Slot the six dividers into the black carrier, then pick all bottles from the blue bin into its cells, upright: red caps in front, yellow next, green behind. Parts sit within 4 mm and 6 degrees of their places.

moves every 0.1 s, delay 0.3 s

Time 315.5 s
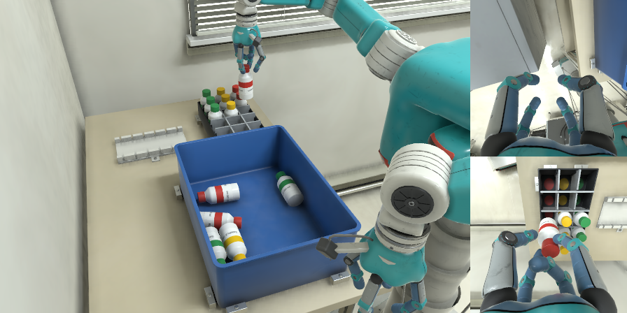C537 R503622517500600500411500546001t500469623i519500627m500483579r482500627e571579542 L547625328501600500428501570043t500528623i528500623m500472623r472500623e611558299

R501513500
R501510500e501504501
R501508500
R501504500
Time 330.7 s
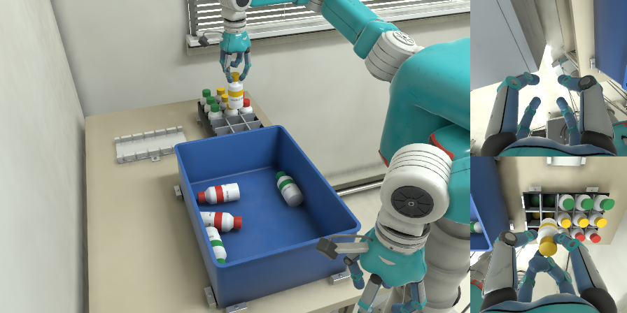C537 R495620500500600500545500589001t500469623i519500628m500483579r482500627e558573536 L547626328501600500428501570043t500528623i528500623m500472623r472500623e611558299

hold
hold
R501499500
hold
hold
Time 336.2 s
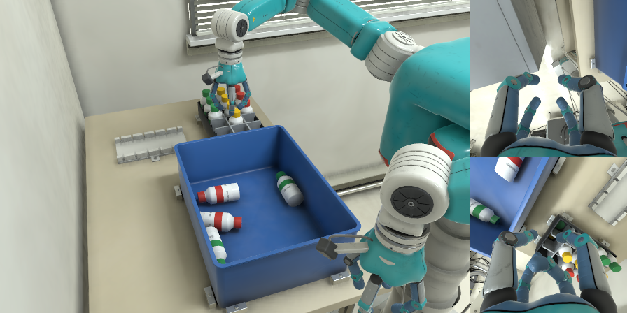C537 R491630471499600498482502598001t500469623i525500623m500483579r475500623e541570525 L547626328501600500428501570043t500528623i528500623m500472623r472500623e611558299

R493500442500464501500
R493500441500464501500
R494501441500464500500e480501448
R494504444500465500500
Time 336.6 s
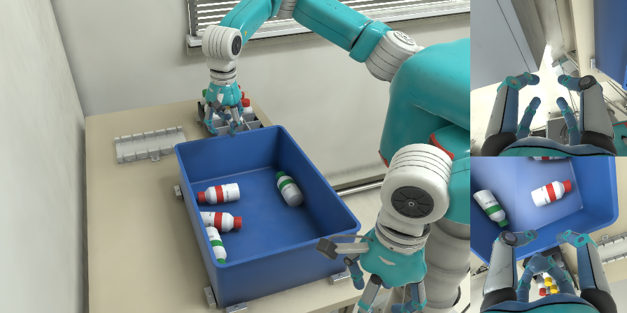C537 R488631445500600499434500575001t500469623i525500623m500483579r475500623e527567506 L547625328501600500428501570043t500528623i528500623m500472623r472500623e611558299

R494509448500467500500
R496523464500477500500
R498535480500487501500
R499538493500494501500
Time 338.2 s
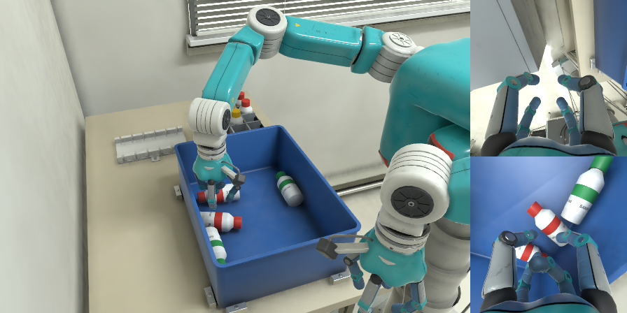C537 R483653409500600500400500507001t500469623i525500623m500483579r475500623e513579472 L547626328501600500428501570043t500528623i528500623m500472623r472500623e611558299

R521519493e499506495
R513521497
R506518499
R502513499
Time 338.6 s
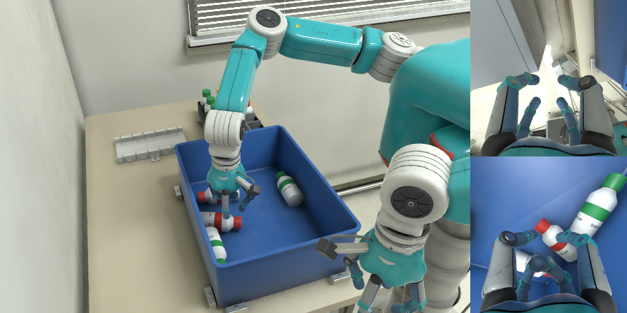C537 R491659405500600500400500507001t500469623i525500623m500483579r475500623e513580470 L547625328501600500428501570043t500528623i528500623m500472623r472500623e611558299

R501507500
hold
hold
hold
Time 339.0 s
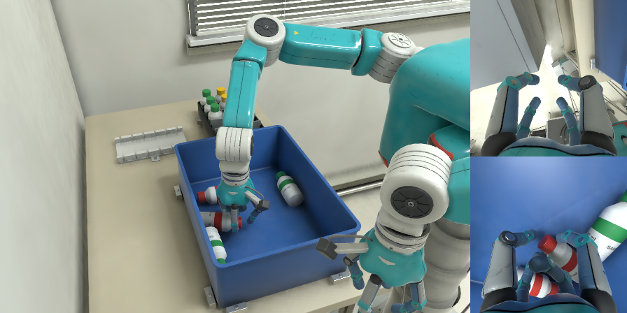C537 R495667404500600500400500507001t500469623i525500623m500483579r475500623e512584468 L547626328501600500428501570043t500528623i528500623m500472623r472500623e611558299

Ri495500501r505500501
hold
Ri495500501r505500501
Ri495500501r505500501
Ri495500501r505500501
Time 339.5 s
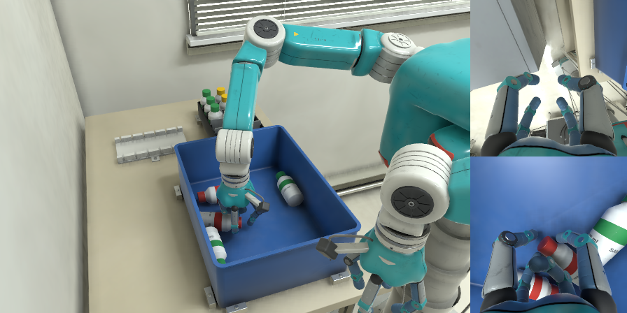C537 R495668404500600500400500507001t500469623i524500623m500483579r476500623e512584468 L547625328501600500428501570043t500528623i528500623m500472623r472500623e611558299

Ri494500500r506500500
Ri494500500r506500500
Ri493500499r508500499
Ri492500498r508500498
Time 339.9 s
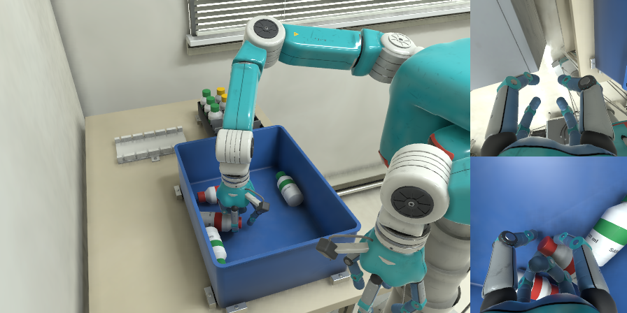C537 R495668404500600500400500507001t500469623i519500625m500483579r481500625e512584468 L547626328501600500428501570043t500528623i528500623m500472623r472500623e611558299

hold
hold
R499491501
R498481501
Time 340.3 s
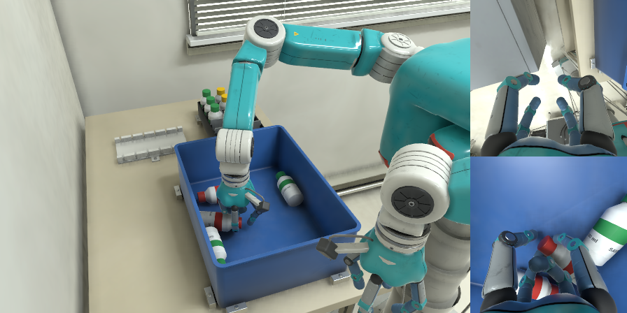C537 R495668404500600500400500507001t500469623i518500627m500483579r482500627e512584468 L547625328501600500428501570043t500528623i528500623m500472623r472500623e611558299

R498474500
R496472500
R494472501
R492474501
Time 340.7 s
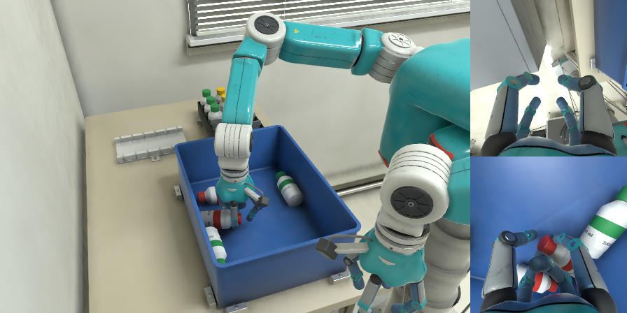C537 R494663404500600500400500507001t500469623i519500627m500483579r482500627e512582469 L547626328501600500428501570043t500528623i528500623m500472623r472500623e611558299

R490478501
R489482501
R490484501
R494486501
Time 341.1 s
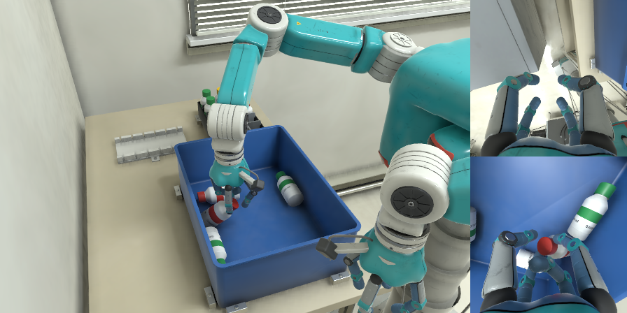C537 R491653405500600500400500507001t500469623i519500627m500483579r482500627e513578471 L547626328501600500428501570043t500528623i528500623m500472623r472500623e611558299

R498490500
hold
hold
hold
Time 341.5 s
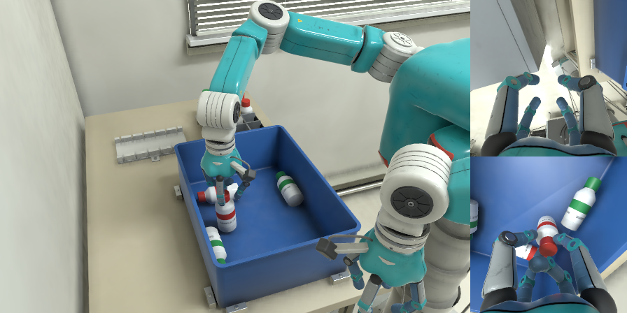C537 R488647405500600500400500507001t500469623i519500627m500483579r482500627e514576470 L547626328501600500428501570043t500528623i528500623m500472623r472500623e611558299

R501495501
R501490501
R501481501
R501473501
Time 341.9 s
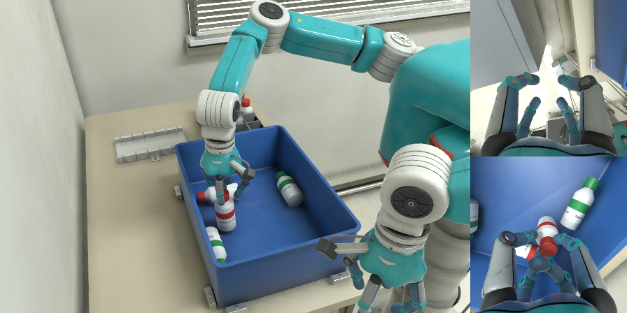C537 R487646405500600500400500507001t500469623i519500627m500483579r482500627e514576470 L547626328501600500428501570043t500528623i528500623m500472623r472500623e611558299

R501462501500501500500e505482501
R501454503500502500500e507477502
R502451508500504500500
R504453516501505500500
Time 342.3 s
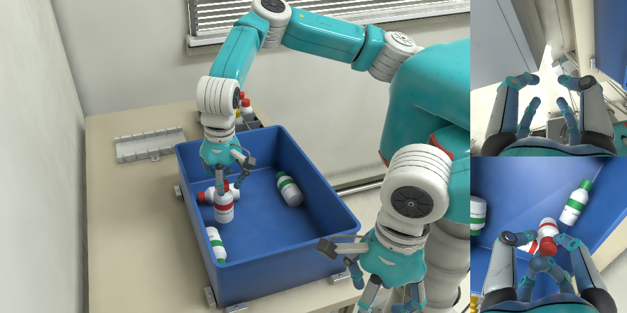C537 R487638405500600500400500507001t500469623i519500627m500483579r482500627e515573471 L547626328501600500428501570043t500528623i528500623m500472623r472500623e611558299

R506461528501505500500
R509470539500506500500
R510482550500507500500
R512491557500506500500
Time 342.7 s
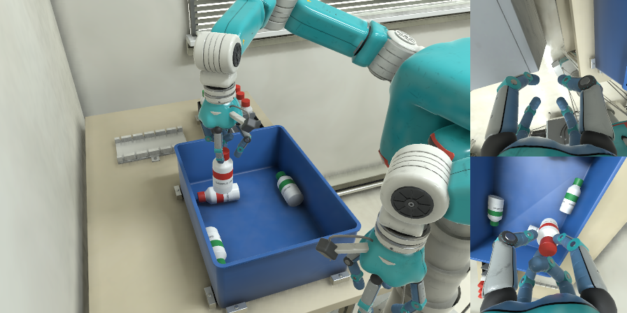C537 R488618410500600500401500513001t500469623i519500627m500483579r482500627e518564475 L547626328501600501428501570043t500528623i528500623m500472623r472500623e611558299

R512496560500506500500
R513498561500506500500
R513500562501506500500
R513500562501506500500
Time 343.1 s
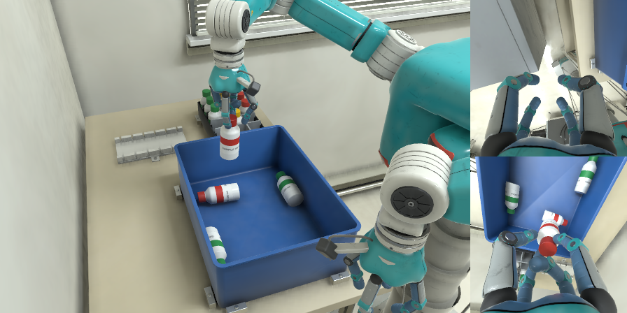C537 R493612432500600500402500522001t500469623i519500627m500483579r482500627e524561494 L547626328501600501428501570043t500528623i528500623m500472623r472500623e611558299

R513500562500506500500
R513500561500506500500
R513500561501506499500
R512500560501505499500
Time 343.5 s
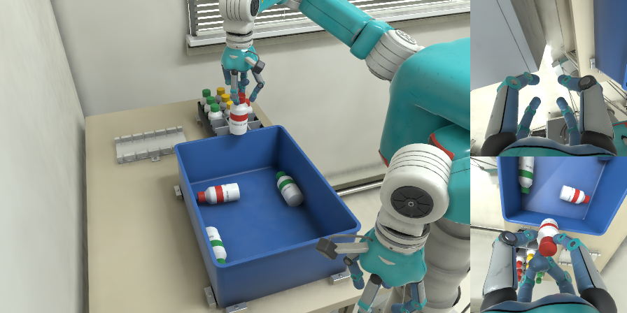C537 R498612458500600500405500531001t500469623i519500627m500483579r482500627e536565516 L547626328501600501428501570043t500528623i528500623m500472623r472500623e611558299

R511502558500505500500
R511504554500505500500e536517523
R510506545500505500500e528516516
R507508534501504500500
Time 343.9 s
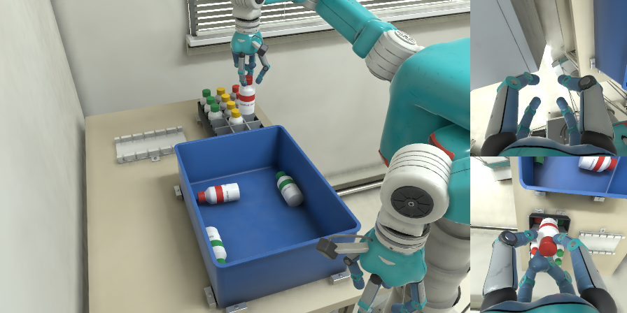C537 R503613484500600500408500539001t500469623i519500627m500483579r482500627e553570533 L547626328501600501428501570043t500528623i528500623m500472623r472500623e611558299

R505510522
R503509512500501500500
R501506506
R501503502
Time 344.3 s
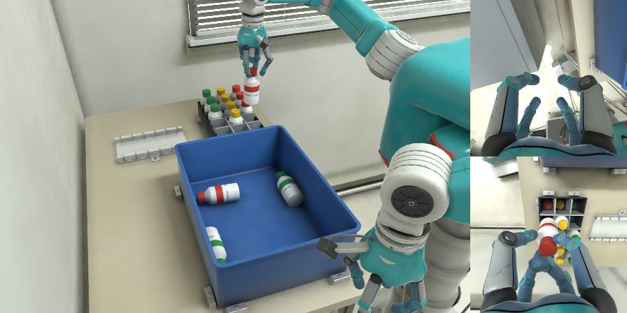C537 R507617502500600500410500544001t500469623i519500627m500483579r482500627e566577541 L547625328501600500428501570043t500528623i528500623m500472623r472500623e611558299

hold
R500499500
hold
hold
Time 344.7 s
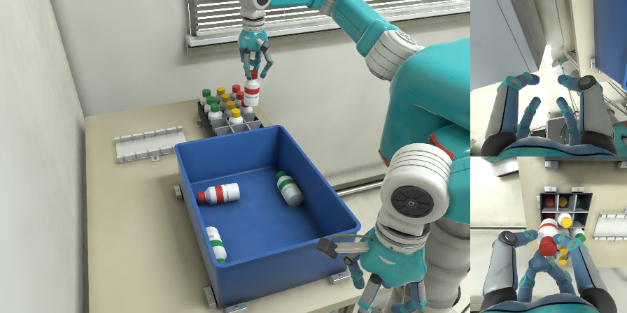C537 R508620504500600500411500545001t500469623i519500627m500483579r482500627e569578542 L547625328501600500428501570043t500528623i528500623m500472623r472500623e611558299

hold
R501505500
R502512499
R502516499
